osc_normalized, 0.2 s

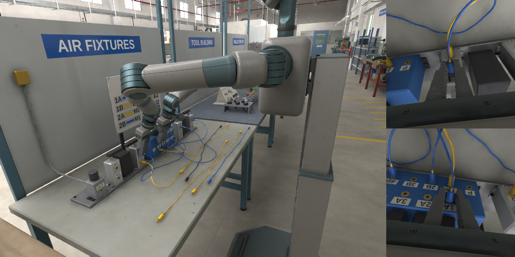R 691 45 933, 36 0 -93, -1 100 0, 22. L 692 211 933, 35 -1 -93, 1 100 -1, 14. Base. Camera -47 1017 1448, 44 -83 -35, -89 -46 -5

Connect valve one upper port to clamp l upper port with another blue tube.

[-0.002, 0.000, 0.003, 0.000, 0.000, 0.000, 0.65, -0.003, 0.000, 0.002, 0.000, 0.000, 0.000, 0.57, -0.002, 0.000, 0.000]
